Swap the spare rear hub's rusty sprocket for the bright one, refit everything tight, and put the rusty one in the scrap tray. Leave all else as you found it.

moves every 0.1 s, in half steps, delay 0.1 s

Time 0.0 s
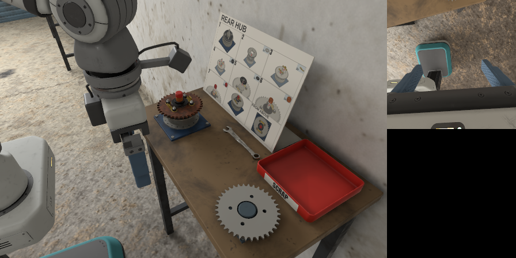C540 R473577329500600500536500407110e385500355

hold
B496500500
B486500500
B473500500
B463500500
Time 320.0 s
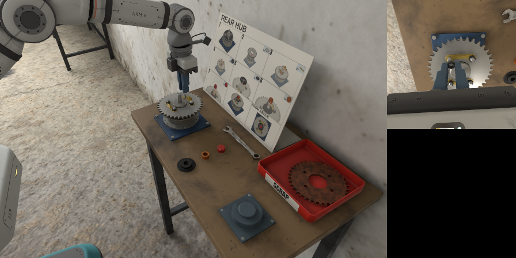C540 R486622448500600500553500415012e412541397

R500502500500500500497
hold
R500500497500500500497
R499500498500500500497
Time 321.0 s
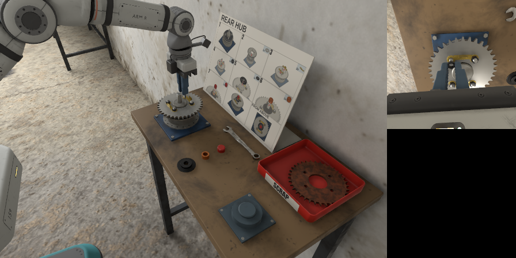C540 R486624448500600500552500415012e412541398

R500512500
R500514500
R500512500500500500497
R500508500
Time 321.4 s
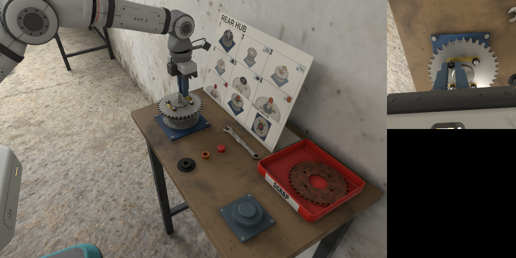C540 R486627448500600500552500415012e413542398

R500504500500514500500
R500502500500542500500
R500502503500572500500
R500502503499598498500
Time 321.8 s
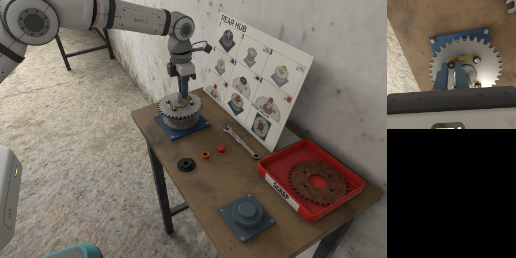C540 R486627448500600500535500406012e413542398

R501502504499614498500
R501502504500620500500
R502502503500622500500
R502502503500620500500
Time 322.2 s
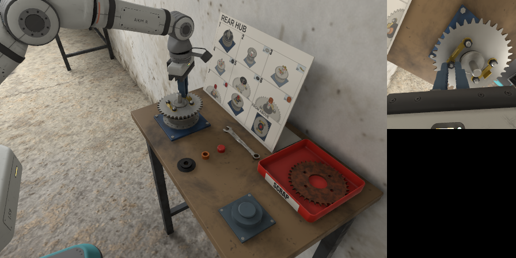C540 R486627449500600500446500416012e413543399

R504502502500618500500
R504502502500620500500
R504502502500614500500
R504502499500600500500
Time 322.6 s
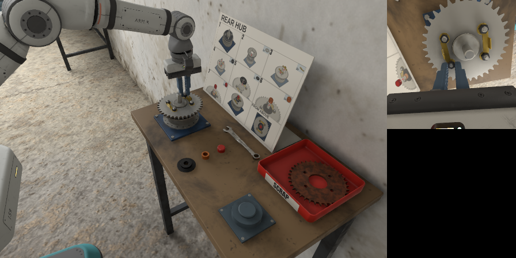C540 R487627450500600500403500475012e413543399

R502502499500544500510
R498504501500460500506
R497504500500400500500
R494502499500378500500
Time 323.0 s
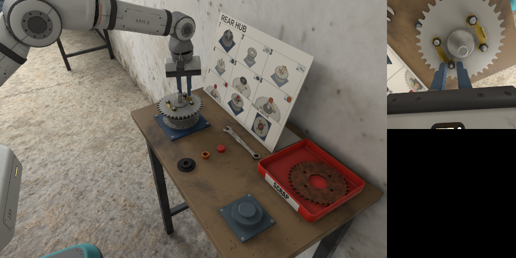C540 R487628450500600501401500483018e413544399

R495498496500374500500
R496498498500374500500
R498500497500376500500
R498500494500376500500
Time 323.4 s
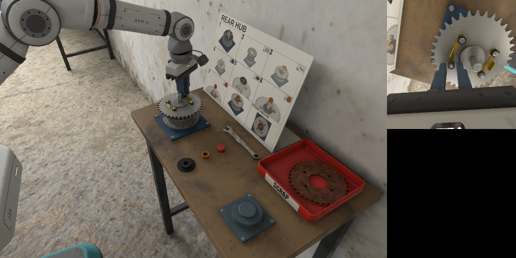C540 R486628449500600500462500408018e413543399

R498498494500376500500
R501498494500376500500
R502500499500430500491
R500500500500524500500
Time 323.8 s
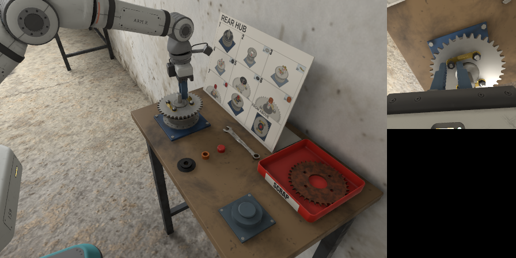C540 R486628448500600500536500407018e413542398

R500500503500596500500
R499498506500622500500
R501498504500624500500
R501498504500624500500
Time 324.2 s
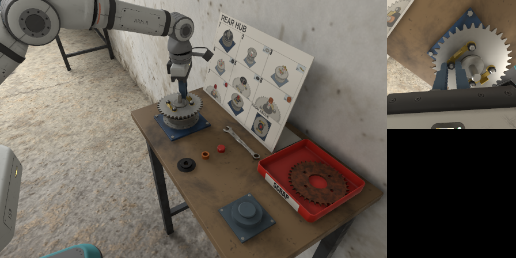C540 R486628449500600500462500408013e413543399

R502498503500624500497
R502498503500624500497
R504498502499624498497
R504498502499624498497
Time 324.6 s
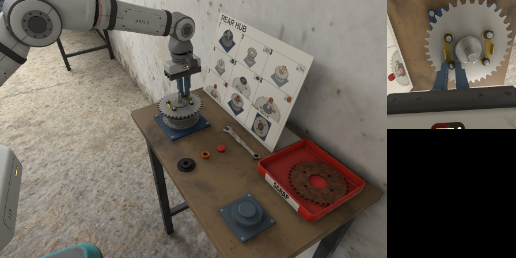C540 R487628450500600500404500472013e413544399

R503498500500572500510
R498498501502476499506
R497498500502404499500
R494498499500378500500
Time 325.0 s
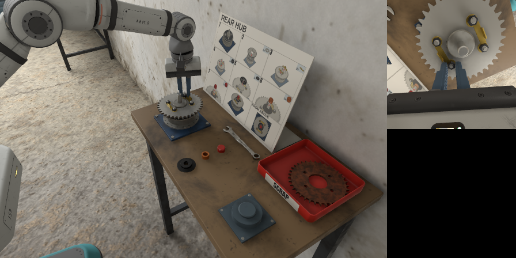C540 R487628450500600500402500482019e413544399

R496500498500376500500
R496500498500376500500
R496500495500376500500
R498500494500376500500
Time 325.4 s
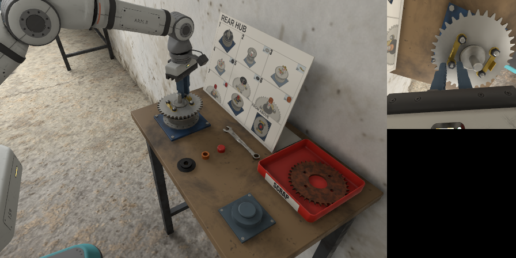C540 R486628449500600500452500412019e413543399

R500500493501376502500
R501498494501376502500
R500500497500428500491
R498500501499524498500
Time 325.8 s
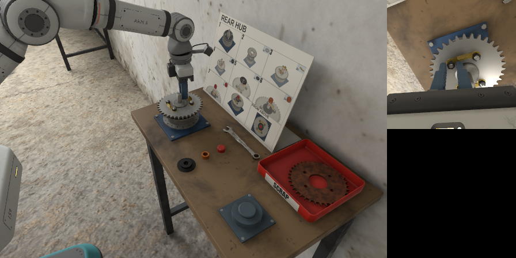C540 R486628448500600500536500407019e413542398

R498500504500596500500
R499498506500622500500
R501498504500624500500
R502498503500624500500
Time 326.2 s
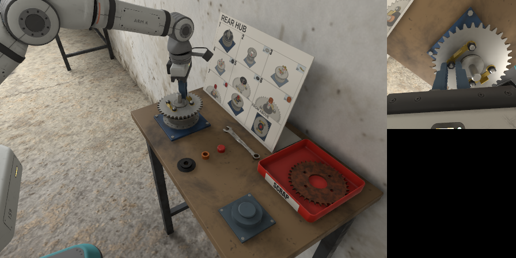C540 R486628449500600500462500408014e413543399

R502498503500624500495
R504498502500624500500
R504498502499624498500
R506498501499624498500
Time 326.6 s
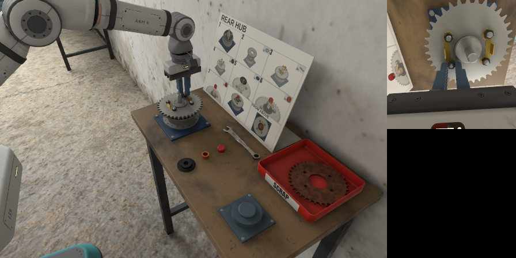C540 R487628450500600500404500472014e413544399

R503498500500572500510
R500498500500476500505
R497498500500404500500
R494500499500378500500
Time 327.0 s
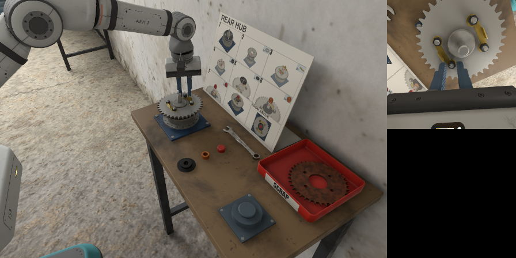C540 R487628450500600500402500482024e413544399

R495500496500376500500
R496500495500376500500
R496500495501376502500
R496500495501376502500
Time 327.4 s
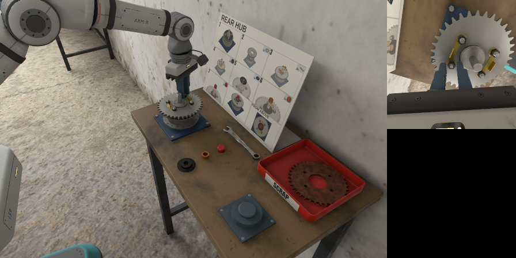C540 R486628449500600500462500408019e413543399

R498498494500376500500
R501498494500376500500
R500500497500430500491
R501500502500524500500
